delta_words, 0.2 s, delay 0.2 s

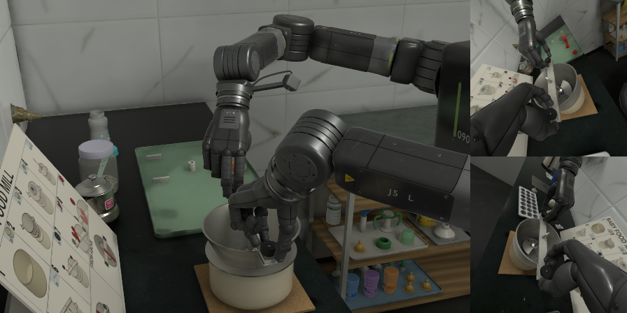R -2 435 844, 0 100 0, -17 0 -99, 34, tips 15 22 125, 24 71 125, 6 72 125, -10 40 66, -21 39 60. L 46 436 654, 0 100 0, 53 0 -85, 33, tips 15 -23 124, 24 -71 126, 6 -71 125, -10 -41 66, -21 -39 60. Base. Camera 589, 0 41 91, 100 1 0

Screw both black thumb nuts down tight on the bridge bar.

R left 1 down 1 away 1 ccw 45 close 1t500500500i500500500m500500500r500500500l501500500 L right 0 ccw 16 close 1t500500500i500500500m500500500r500500500l500500500 B500500500
